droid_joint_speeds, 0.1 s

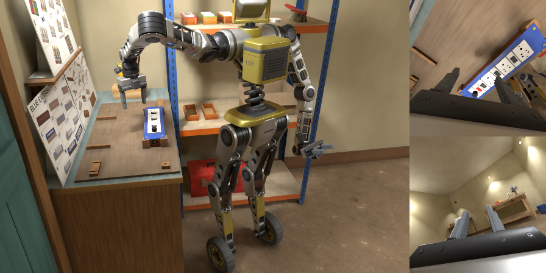R joints -21 21 -79 38 96 -102 28, -292 -202 781, -84 22 49, 12 97 -22, 40. L joints 39 122 -63 125 -79 61 -169, 221 475 990, -1 0 -100, 7 -100 0, 80. Torso joints 466. Base. Camera -1000 944 1504, 73 -50 -47, -57 -82 -1

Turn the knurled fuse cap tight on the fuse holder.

[0.00, 0.00, 0.00, 0.00, 0.00, 0.00, 0.00, 0.63, 0.03, 0.01, -0.05, -0.01, 0.03, -0.06, -0.05, 0.27, 0.000, 0.000, 0.000, 0.00]
